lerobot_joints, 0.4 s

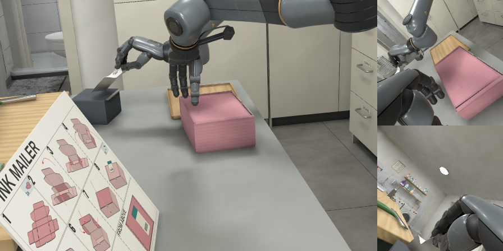R joints 49 44 -69 84 148 66 -71, 735 -201 943, 77 -20 -61, 58 -17 79, 0, tips 16 42 122, 24 51 124, 6 51 124, -12 46 119. L joints 45 58 -52 104 91 -58 -38, 543 118 940, -1 1 -100, -14 99 1, 50, tips 16 -13 124, 27 -80 124, 6 -80 125, -16 -81 121. Torso joints 728. Base. Camera 556 1355 1321, 0 -94 -35, -100 3 -7
{"right_j1.pos": 49.5, "right_j2.pos": 44.0, "right_j3.pos": -69.3, "right_j4.pos": 84.2, "right_j5.pos": 148.3, "right_j6.pos": 66.2, "right_j7.pos": -70.9, "right_grip.pos": 0, "right_thumb_x.pos": 16.2, "right_thumb_y.pos": 41.7, "right_thumb_z.pos": 121.9, "right_index_x.pos": 23.8, "right_index_y.pos": 51.0, "right_index_z.pos": 124.1, "right_middle_x.pos": 5.6, "right_middle_y.pos": 50.9, "right_middle_z.pos": 123.7, "right_ring_x.pos": -12.5, "right_ring_y.pos": 45.6, "right_ring_z.pos": 118.9, "left_j1.pos": 44.7, "left_j2.pos": 57.6, "left_j3.pos": -52.4, "left_j4.pos": 104.5, "left_j5.pos": 91.1, "left_j6.pos": -58.1, "left_j7.pos": -37.6, "left_grip.pos": 52, "left_thumb_x.pos": 16.4, "left_thumb_y.pos": -13.2, "left_thumb_z.pos": 124.0, "left_index_x.pos": 26.5, "left_index_y.pos": -79.5, "left_index_z.pos": 124.4, "left_middle_x.pos": 5.6, "left_middle_y.pos": -80.0, "left_middle_z.pos": 124.7, "left_ring_x.pos": -15.6, "left_ring_y.pos": -80.6, "left_ring_z.pos": 120.8, "t1.pos": 727.7, "forward.pos": 0.0, "left.pos": 0.0, "turn_left.pos": 0.0}

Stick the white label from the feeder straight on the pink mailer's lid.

{"right_j1.pos": 46.1, "right_j2.pos": 48.5, "right_j3.pos": -71.6, "right_j4.pos": 99.9, "right_j5.pos": 141.5, "right_j6.pos": 74.3, "right_j7.pos": -71.4, "right_grip.pos": 0, "right_thumb_x.pos": 21.2, "right_thumb_y.pos": 66.7, "right_thumb_z.pos": 108.9, "right_index_x.pos": 22.8, "right_index_y.pos": 33.9, "right_index_z.pos": 115.1, "right_middle_x.pos": 5.6, "right_middle_y.pos": 42.9, "right_middle_z.pos": 118.7, "right_ring_x.pos": -12.5, "right_ring_y.pos": 44.9, "right_ring_z.pos": 119.1, "left_j1.pos": 44.7, "left_j2.pos": 57.5, "left_j3.pos": -52.4, "left_j4.pos": 104.4, "left_j5.pos": 91.0, "left_j6.pos": -58.1, "left_j7.pos": -37.6, "left_grip.pos": 52, "left_thumb_x.pos": 16.5, "left_thumb_y.pos": -12.8, "left_thumb_z.pos": 124.2, "left_index_x.pos": 26.3, "left_index_y.pos": -79.7, "left_index_z.pos": 124.4, "left_middle_x.pos": 5.6, "left_middle_y.pos": -80.2, "left_middle_z.pos": 124.7, "left_ring_x.pos": -15.7, "left_ring_y.pos": -80.4, "left_ring_z.pos": 121.4, "t1.pos": 727.9, "forward.pos": 0.1, "left.pos": 0.0, "turn_left.pos": 0.0}
